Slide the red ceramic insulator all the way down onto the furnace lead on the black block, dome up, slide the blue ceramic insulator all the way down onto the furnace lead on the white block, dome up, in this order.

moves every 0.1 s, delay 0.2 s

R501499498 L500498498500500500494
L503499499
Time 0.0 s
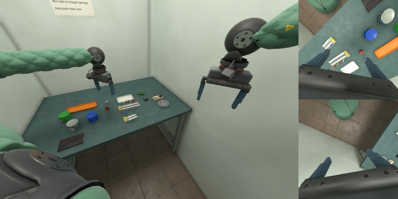C536 R564561328500600500411500545110e647463242 L430587390500600500411500545110e329528314

L507501501500499500500
L509503503e505531519
L509504504500499500489e506525518
L509503503501498500500e506512514
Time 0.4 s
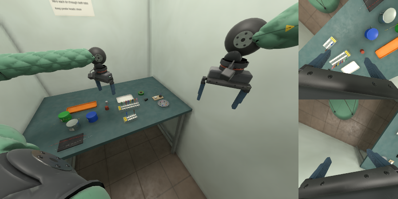C536 R564561328500600500411500545110e647463242 L432588391500600500410500544104e329532317

L510503502e508494512
L511502502500499500500e511470510
L511502502500499500500e514457509
L511502503500498500500e515458509
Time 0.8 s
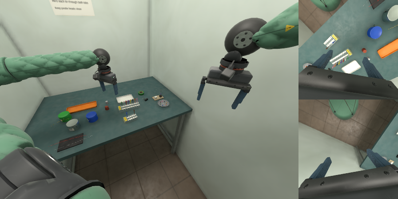C536 R564561328500600500411500545110e647463242 L437590393500600500409500542093e332537321

L511502504e516462510
L511504504500499500500e517465511
L513504505501498500488e522460513
L521507509501497499500e532454520
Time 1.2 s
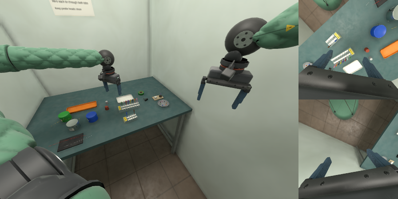C536 R564561328500600500411500545110e647463242 L441592395500600499408500540093e336522325

L529509512500496499500
L536513515500495500487
L542516519500494500500
L545517520501494500488
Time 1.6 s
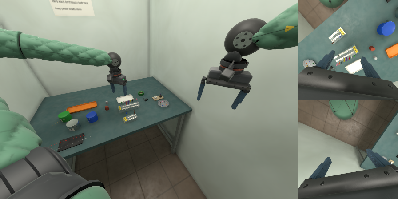C536 R564561328500600500411500545110e647463242 L451596400500600499407500536071e348505332

L546517520501494499500
L545517520501494499487
L544516520500494499500
L545516520501494499488
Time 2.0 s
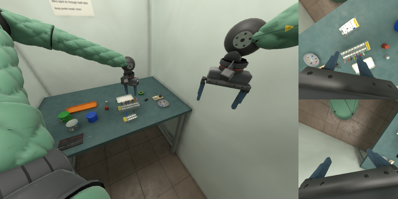C536 R563561327500600500411500545110e646463242 L469604408499600500404500528046e369494347

L545516520501494499500
L546517520501494500488
L545517520500494500500
L545516520501494499492
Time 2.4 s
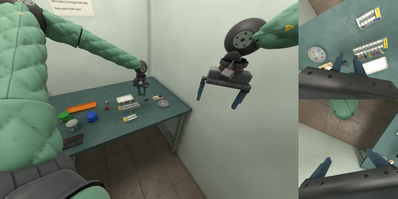C536 R563561327500600500411500545110e646463242 L488612417500600500402500519021e391492360

L544516521501494499500
L545516521501494499500e544530527
L544516520501494500500e542535526
L538517519501494500500
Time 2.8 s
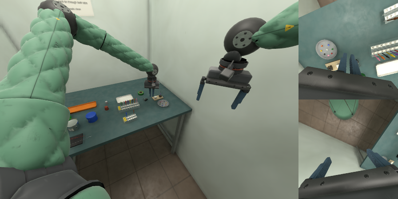C536 R563561327500600500411500545110e646463242 L507620426500600500401500511011e412494370

L532517515501496500500
L520517509501497499500
L510516504
L503510501
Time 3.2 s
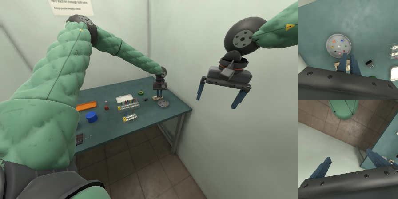C536 R563561327500600500411500545110e645463241 L522628433499600500400499504011e427504378

L500503499500500500500
hold
L500498499
hold
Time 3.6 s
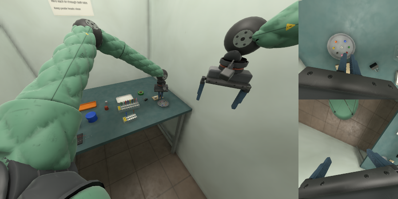C536 R563561327500600500411500545110e646463241 L523632434500600500400500503011e431507380

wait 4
L500497498
L500496498
hold
L500497498
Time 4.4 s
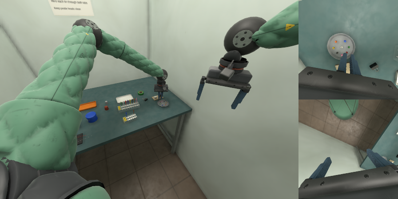C536 R563561327500600500411500545110e646463241 L523632434500600500400500503011e431507380

L500498498
hold
L500500499
L501506500
L502512500
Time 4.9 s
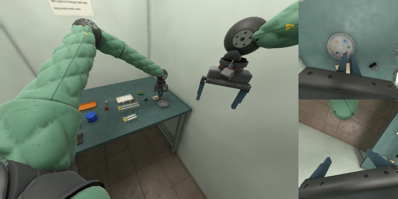C536 R563561327500600500411500545110e646463241 L523632434500600500400500503011e430507380

L502517500e509523509
L502516501e507522508
L501510500
hold
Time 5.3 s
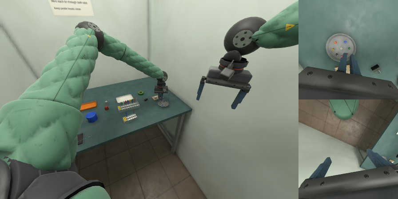C536 R563561327500600500411500545110e645463242 L524637434500600500400500503011e432510381

hold
hold
hold
L499488497
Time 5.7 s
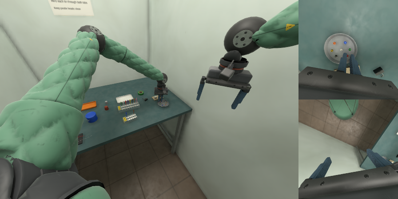C536 R563561327500600500411500545110e646463241 L524640434500600500400500503011e432512382

R500499499 L496477493
L489466486
L480462478
L475459473
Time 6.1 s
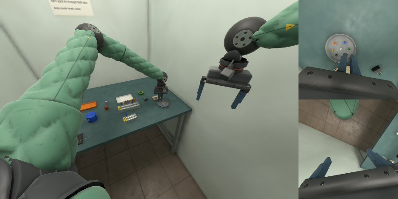C536 R563561327500600500411500545110e645463241 L523635433500600500400500503011e430510380

L472459471
L471461470
L474465472
L481473479
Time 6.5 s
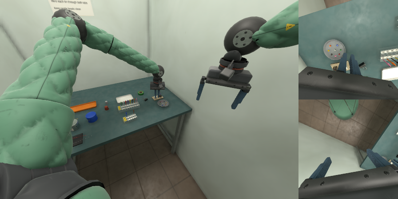C536 R563561327500600500411500545110e646463241 L514620424500600501400500503011e416499373

L487481486
L494491492
L498496497
hold
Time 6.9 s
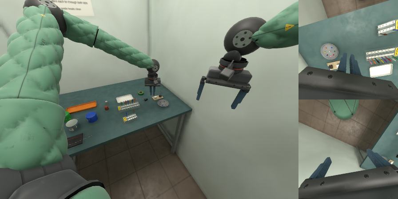C536 R563561327500600500411500545110e646463242 L505608415500600500400500503011e404493367

hold
hold
L500497498
L498497499
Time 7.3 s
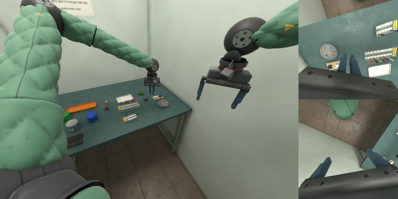C536 R563561327500600500411500545110e646463242 L504608414500600500400500503011e403492366

L496496500501500500500
L493495501501499500500
L490494502501499501500
L487492502501498501500
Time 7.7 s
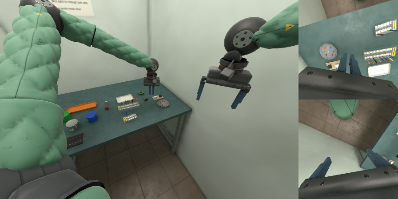C536 R563561327500600500411500545110e646463242 L503607415500600500400500503011e402492366

L485491502501498501500
L483490503501498501500
L480490503502498502500
L478489504502498502500
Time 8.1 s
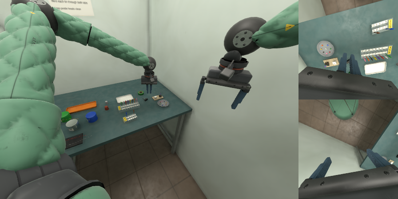C536 R563561327500600500411500545110e646463242 L498605416499600501400499500011e398491363

L476488503502497502500e490497493
L473487503502497501500e489496492
L473487503501497501500
L470487503501496502500
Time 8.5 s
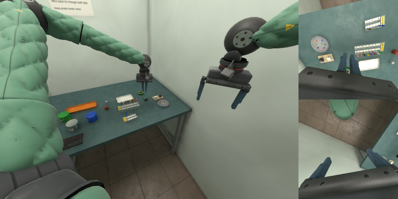C536 R563561327500600500411500545110e646463242 L489601418497600504400497497011e391490359

L469487502502496502500
L467487501502496502500
L466487499501496502500e483500488
L465488498501496502500e483499487
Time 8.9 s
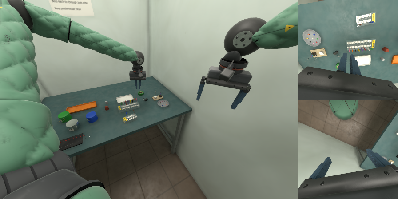C536 R563561327500600500411500545110e646463242 L477597420495600506400495492011e382489353

L466488497501496501500e482501487
L465489497501495501500
L465491495501495501500
L465492494500496501500
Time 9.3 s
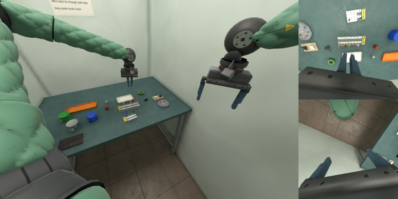C536 R563561327500600500411500545110e647463242 L462592420493600507401494486011e372489346

L467493493500496501500
L467495491500496501500e482508486
L468497490500496501500
L469497489500496500500
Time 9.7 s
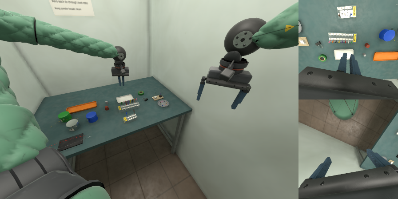C536 R563561327500600500411500545110e647463242 L448590418492599507402494479011e360493337

L472499488499496500500
L474502487499497500500
L476504487499497500500
L479505486498497499500e482524491
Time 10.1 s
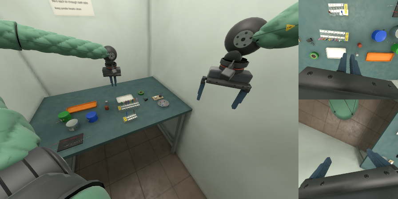C536 R563561327500600500411500545110e647463242 L435589414492599506404494474011e349498329

L483505486e483525492
L485507486499499499500e485525493
L488508486498499499500e486525494
L490509486498499499500e488527496
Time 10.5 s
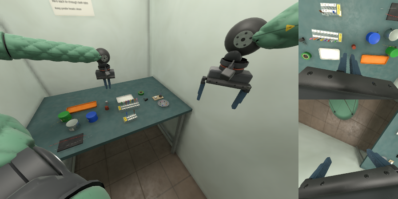C536 R564561328500600500411500545110e647463242 L426592409493600504405495471011e340508322

L494510486498500499500e489530498
L497510486498500498500e490532499
L500510487498501498500e491533500
L502511487e493535502
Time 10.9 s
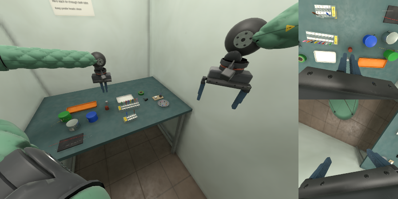C536 R564561328500600500411500545110e647463242 L422596404495600501405496470011e334519318

L505510488499502499500e494538504
L508510488498502498500e496542507
L510509489498502498500e497543508
L512509490499503499500e500542510
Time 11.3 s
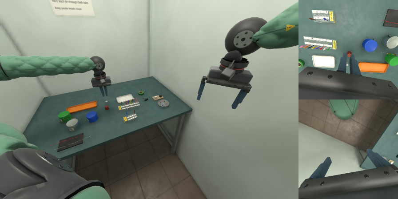C536 R564561328500600500411500545110e647463242 L423601400498600499404498472011e330530317

L515508491499504499500e502542512
L516507491499504499500e502541512
L517506491500504499500
L518504492500504499500
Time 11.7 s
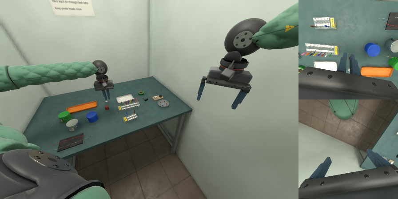C536 R564561328500600500411500545110e648463242 L428606396500600497403499476011e329542319

L518504492499504499500
L518503493500504499500e509531515
L519502494500504500500e509528516
L519501494500505500500
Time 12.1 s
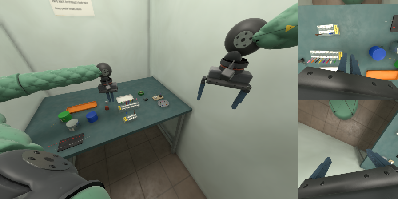C536 R564561328500600500411500545110e647463242 L435609393502600496402501481011e331553323

L520500494501505500500
L519499494501504500500e511521515
L519498494501504500500e511517515
L518497495501504500500e512518515
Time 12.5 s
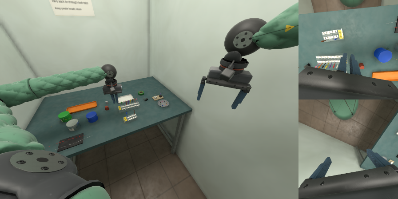C536 R564561328500600500411500545110e647463242 L443610391501600497401501488011e334562328

L516498495501504500500e512517514
L515498495500504500500e512513514
L514497496501504500500e513511514
L514496496501503500500e512511513
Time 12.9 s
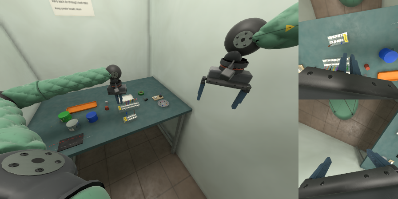C536 R564561328500600500411500545110e647463242 L450610390501600498400501494011e338567333

L513497496501503500500e511510512
L511496496501503501500e509507511
L510497496e510508511
L508497497501502500500
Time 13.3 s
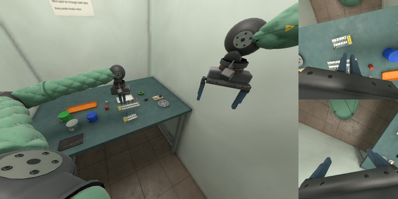C536 R563561328500600500411500545110e647463242 L456609388501600498400501499011e342570337

L507497498501502500500
L506497498
L505497498500501500500
L503498498
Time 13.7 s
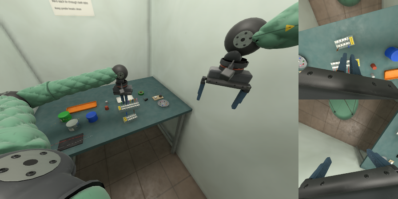C536 R563561328500600500411500545110e647463242 L459609388500600500400500502011e344572340

hold
hold
hold
hold
hold
